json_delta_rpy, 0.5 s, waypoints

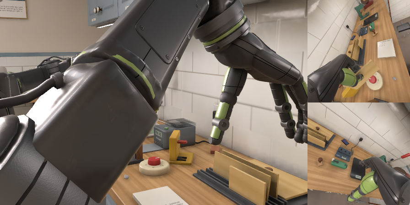R 394 -425 292, -1 0 -100, 97 -26 -1, 96, tips 15 -12 123, 21 106 124, 4 106 125, -13 107 122, -28 104 102. L 504 158 205, 1 0 -100, -51 86 0, 0, tips 16 -40 124, 19 -55 126, 4 -53 125, -12 -51 121, -27 -49 109. Base. Camera 91 -719 406, 44 88 -17, 89 -45 -1

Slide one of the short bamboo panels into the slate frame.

{"right": {"position": {"x": 0.1, "y": 0.1, "z": 0.0}}, "left": {"position": {"x": -27.5, "y": 43.3, "z": -3.8}, "rotation": {"roll": 0.2, "pitch": 0.3, "yaw": -15.6}, "thumb": {"thumb_x": 1.0, "thumb_y": -31.0, "thumb_z": -16.0}, "index": {"index_x": 0.0, "index_y": 24.0, "index_z": -12.0}, "middle": {"middle_x": 0.4, "middle_y": 7.6, "middle_z": -3.8}, "ring": {"ring_x": 0.2, "ring_y": 1.1, "ring_z": -0.4}, "little": {"little_x": 0.3, "little_y": 0.5, "little_z": -0.2}}, "base": {"forward": 0.1, "left": 0.1, "turn_left": 0.0}}
